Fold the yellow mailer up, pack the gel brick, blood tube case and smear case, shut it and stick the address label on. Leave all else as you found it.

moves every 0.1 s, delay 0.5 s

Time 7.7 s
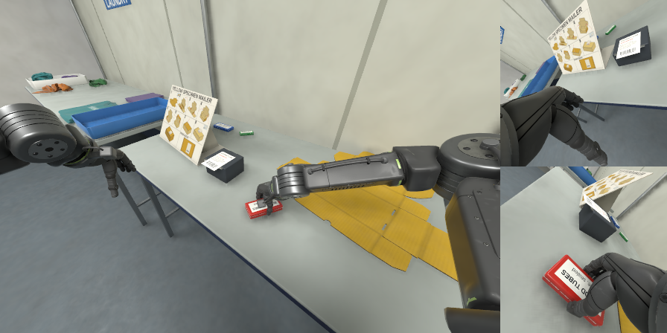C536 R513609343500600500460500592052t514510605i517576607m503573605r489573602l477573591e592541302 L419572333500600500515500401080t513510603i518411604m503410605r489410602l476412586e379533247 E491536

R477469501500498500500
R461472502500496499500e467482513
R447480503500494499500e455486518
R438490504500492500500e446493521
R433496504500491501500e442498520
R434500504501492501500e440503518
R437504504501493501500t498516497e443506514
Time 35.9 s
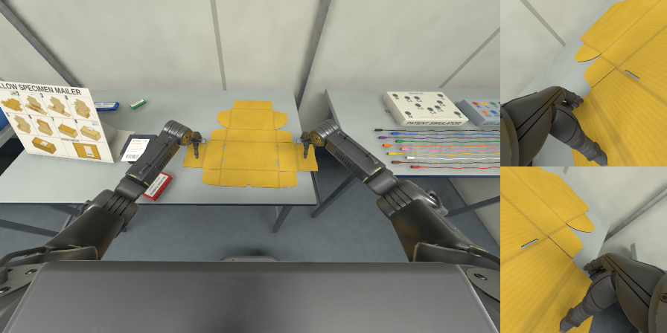C558 R560650369500600491501509600080t513489603i517587605m503589605r489590602l476588586e593595281 L443650369500600491500491400080t513511603i518411604m503411605r489410602l476412586e415602279 E500557

R500499499
hold
hold
R500499500 L500499501
R500499501 L500499504500501500500
R500500502 L500499506
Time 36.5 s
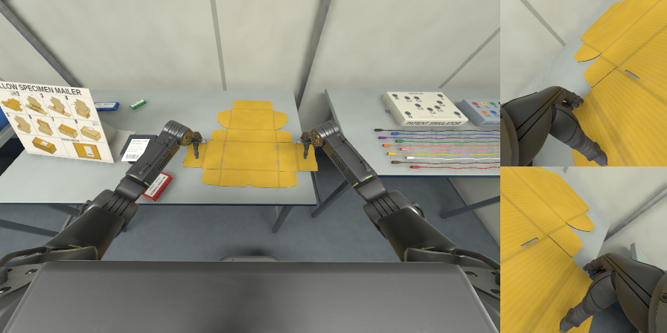C558 R561650369500600491501509600080t513489603i517587605m503589605r489590602l476588586e587602278 L443651369500600491500491400080t513511603i518411604m503411605r489410602l476412586e415602279 E500557

R500500502500501500500 L500499507
R500500502 L500500506500501500500
R500499502 L500499506
R500499503500501500500 L499499506500501500500
R499499503 L500499506
R499499503501501500500 L500499507500501500500
R500499502501501500500 L500499507501501500500
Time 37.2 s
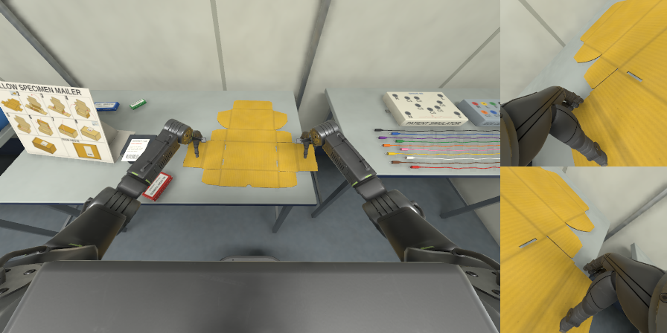C558 R561651369500600491501509600080t513489603i517587605m503589605r489590602l476588586e586601279 L443651371500600491499491400080t513511603i518411604m503411605r489410602l476412586e416601281 E500557

R500499502 L500499507
R500499502500502500500 L500499506501501500500
R500501502 L500501504500501500500
R500503501 L500503502
R500505500 L500505501
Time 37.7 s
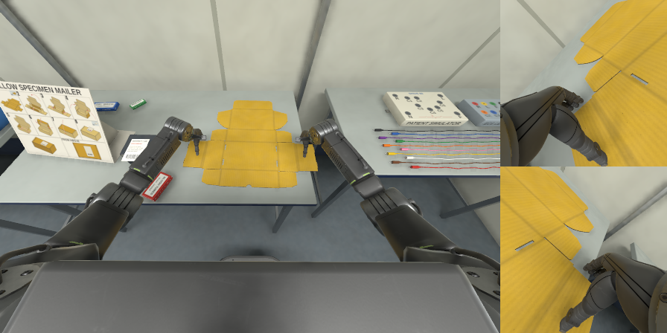C558 R561651371500600491503509600080t513489603i517587605m503589605r489590602l476588586e585601280 L443651374500600491498491400080t513511603i518411604m503411605r489410602l476412586e418600283 E500557

R500506500 L500506500
R500506500 L500506500
R500506500 L500506500
R500506500 L500506500
R500507499m501501500 L500507500
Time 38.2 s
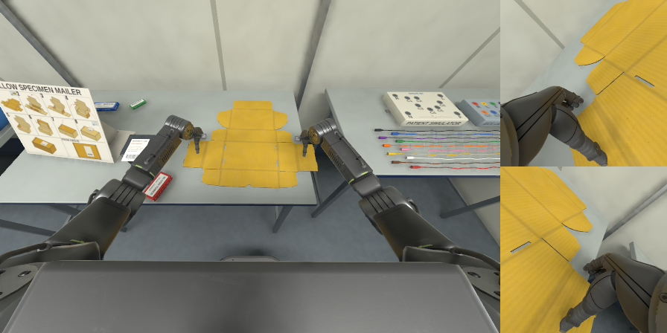C558 R561651372500600491504509600080t513489603i517587605m503589605r489590602l476588586e584601281 L443651376500600491496491400080t513511603i518411604m503411605r489410602l476412586e420599285 E500557

R500499499 L500499499m500499501
Rm501501500
hold
hold
Rm500502501 Lm500498500
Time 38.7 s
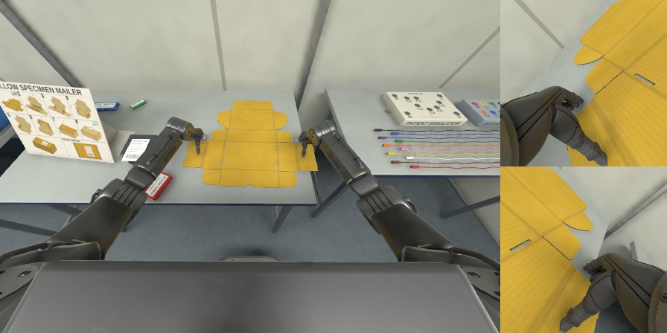C558 R561653373500600492504508600080t513489603i517587605m503589605r489590602l476588586e583602282 L443653378500600492496492400080t513511603i518411604m503411605r489410602l476412586e421599286 E500557

Lm501497500
R500499495 L499500495
R500500489499499501500 L498501489
R500500482 L498501481499500499500
R500500476m500498500 L498501474
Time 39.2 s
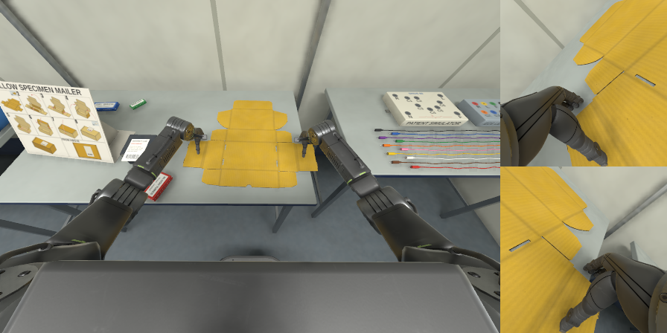C558 R561653372500600492504508600080t513489603i517587605m504589605r489590602l476588586e583601281 L443653377500600492496492400080t513511603i518411604m503412606r489410602l476412586e420599285 E500557

R500500469499499500500m500496500 L499501466m499503500
R500500463 L499501459499499500500
R500500457499499500500i500502499m500497500 L499500453m499504500
R499500453500499500500 L500500448
R500500450 L500500446m500503501
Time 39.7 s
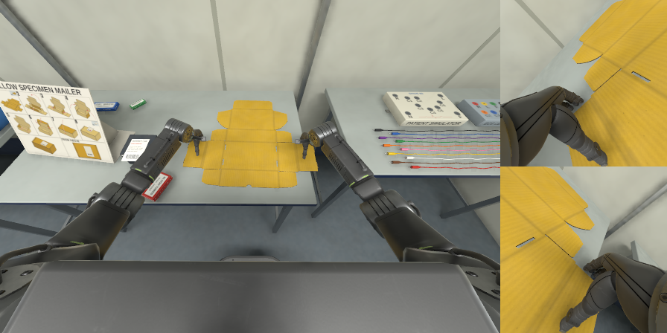C558 R561653369500600491504509600080t513489603i517587605m504593605r489590602l476588586e585602279 L443653374500600492496492400080t513511603i518411604m504406605r489410602l476412586e419600283 E500557

R500500449500499500500i501503499 L500500444499499500500
R500499449499498500500m500501500 L499500444m500502501
R499499450i501504499 L499500444
R499499454i500502499 L499500449499499500500
R499500461i499500500 L500500457
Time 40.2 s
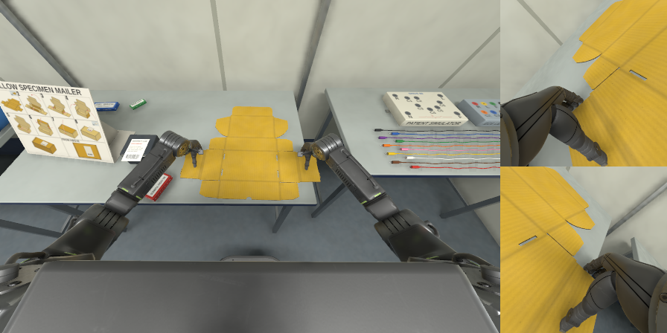C558 R561653354500600492503508600080t513490603i517587605m504589605r489590602l476588586e592605268 L442653357500600492497492400080t513510603i518410604m503410605r489410602l476412586e410605271 E500557

R500500468 L500500465e486494478
R500500474 L500500470
R500500480 L500500477m501502500
R500500487 L500500485
R501494495500499500500 L501495494
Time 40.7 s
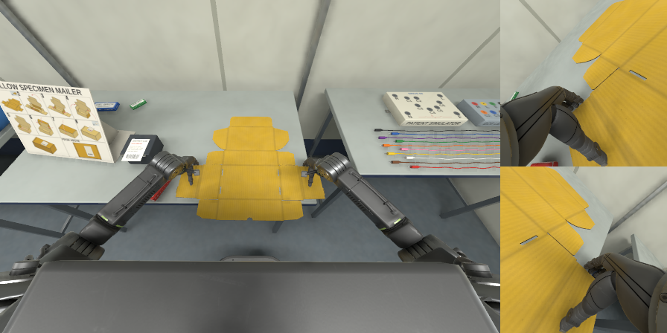C558 R560653335500600491501509600080t513490603i518590604m504590605r489590602l476588586e601606253 L442653337500600492499492400080t513510603i518411604m503410605r489410602l476412586e401606255 E500557

R502485503e506493507 L501485501m500501500
R504480509501496501500 L509478500502502499500m500499500
R506482513503491502500 L520478492507505499500
R508489515505486503500 L532483482512509498500
R509494517506481504500 L541487474516511498500
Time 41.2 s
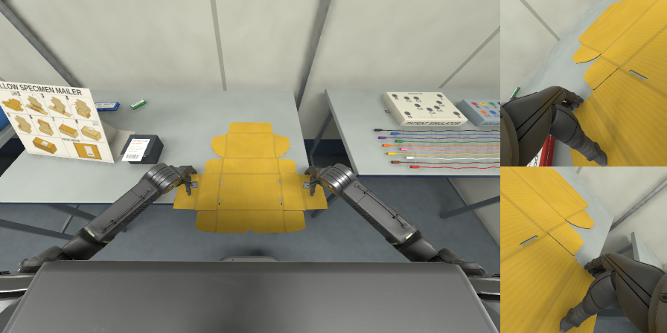C558 R560653327500600491501509600080t513490603i517590604m504590605r489590602l476588586e605604246 L442653327500600491499491400080t513511603i518411604m504411605r489410602l476412586e396604247 E500557

R510498517507479504500 L545489470518513498500
R511499518508478504500 L547490468519514497500
R511500518508478505500 L548493468518514497500
R511500518508478505500 L551495468518515496500
R511499518508478505500 L553498468517515495500
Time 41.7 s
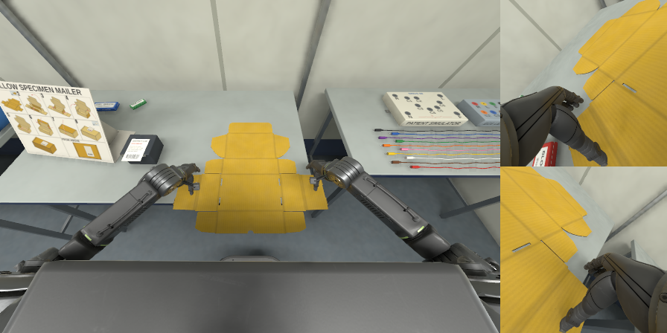C558 R562647331499600494490506599080t513490603i517590604m504590605r489590602l476588586e608600248 L448646325501600499493499400080t513511603i518411604m504411605r489410602l476412586e396603246 E500557

R510499518508479504500 L556500467516516494500
R511499518509479504500 L557502467515516493500e521512474
R511500518509479504500 L557503467515516493500e523512475
R511500518509478504500 L548503473513514494500
R510500518508478504500 L531501482
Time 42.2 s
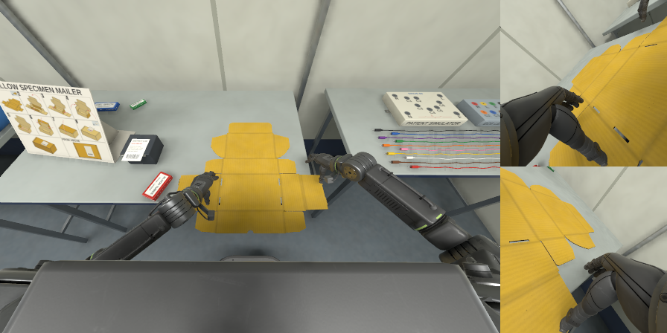C558 R566647338493600503460495592080t513490603i517590604m504590605r489590602l476588586e613594251 L468643314507597523475524406080t513511603i518411604m504411605r489410602l476412586e399608235 E500557

R510499518508478505500
R509499519508478505500
R507499515507481504500
hold
R501498503503494501500
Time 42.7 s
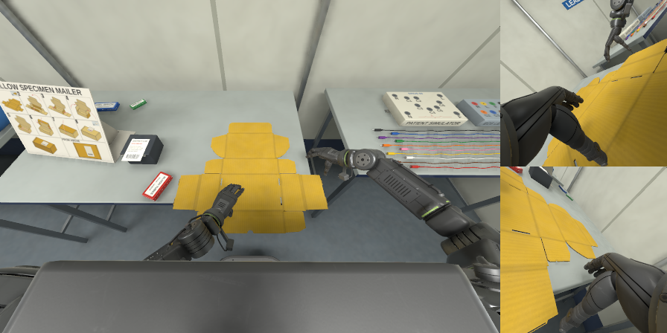C558 R570647346486598511436483575080t513490603i517590604m504590605r489590602l476588586e614590256 L489643302521589540460545420080t513511603i518411604m504411605r489410602l476412586e408613224 E500557

R500499500
hold
L499500499
hold
hold
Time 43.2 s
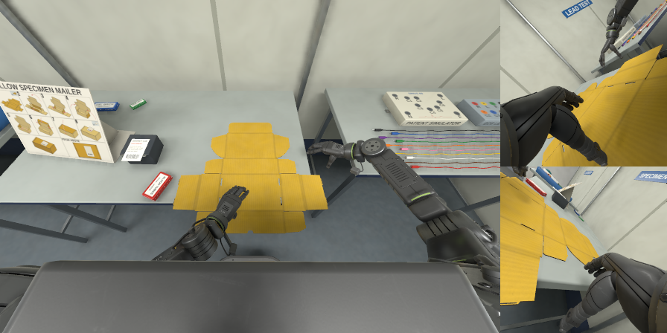C558 R573647352477596514421473555080t513490603i517590604m504590605r489590602l476588586e608594263 L492643301523589541458547422080t513511603i518411604m504411605r489410602l476412586e410613222 E500557

hold
L499500499
L498501499
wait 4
Rt504502501i501501499
Rt528520501i502508497m500507499r500503499
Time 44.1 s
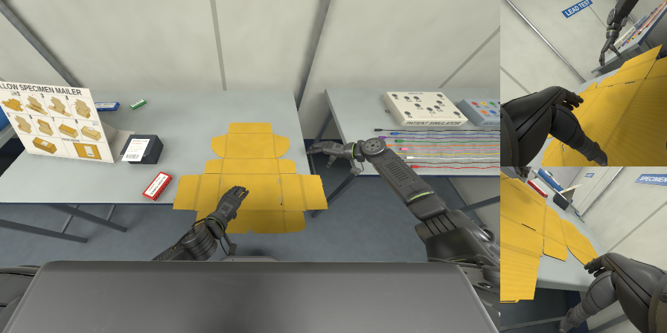C558 R573647353477596515421472554080t513490603i517590604m504590605r489590602l476588586e607594264 L492643301523589541458547422080t513511603i518411604m504411605r489410602l476412586e409613222 E500557

Rt547546491i503521488m500518496r499510496l498503498
Rt545568474i504529480m500527490r497523488l495506496
Rt514575461i504524481m500526487r497525484l492511491
Rt489557467m500521485r497520485l492511489
Ri501504495m500511491
Rt490511493m500506494r499505495l498503496
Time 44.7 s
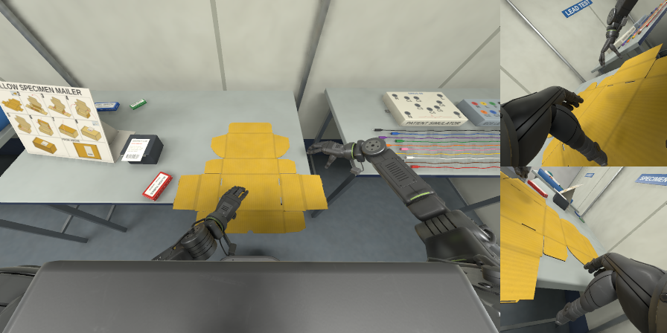C558 R573647353477596515421472554080t530499605i518592603m504594605r489591602l476588586e607594264 L491644301523589541458546422080t513511603i518411604m504411605r489410602l476412586e409613222 E500557

Rt493505498i500501499l499503497
R499503500 L501503500
R498510502t496502500 L503509500
R497517503t499500500i500501499l500501499 L504514501
R497521504t499500500i500501498 L504515500500499500500
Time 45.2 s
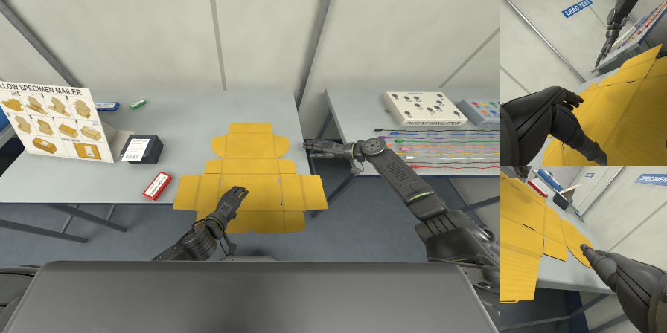C558 R573647353477596515421472554027t552584564i523620583m503627588r486620584l467601574e607594264 L491644301523589541458547422080t513511603i518411604m504411605r489410602l476412586e409613222 E500557

R497523504t501500500l500501499 L502514501
R496523504t500501500 L501513500
R497523504500499499500i500501499 L500513500
R496524505 L500513500
R488520508501497500500 L500511500
